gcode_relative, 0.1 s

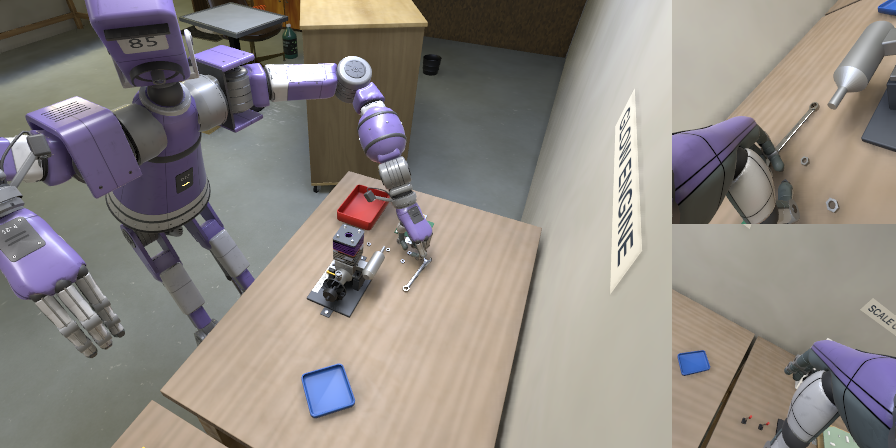R 447 -381 385, 0 0 -100, 100 0 0, 96, tips 15 -12 123, 21 106 124, 4 106 125, -13 107 122. L 570 280 6, 0 0 -100, -95 30 0, 8, tips 18 -31 107, 18 -63 108, 7 -43 74, -10 -40 66. Base. Camera 876 -425 796, -46 58 -68, 79 61 -1

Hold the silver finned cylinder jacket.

T2 G91 G1 X-4.4 Y1.2 Z9.2 A0.0 B0.0 C0.8 S7.8
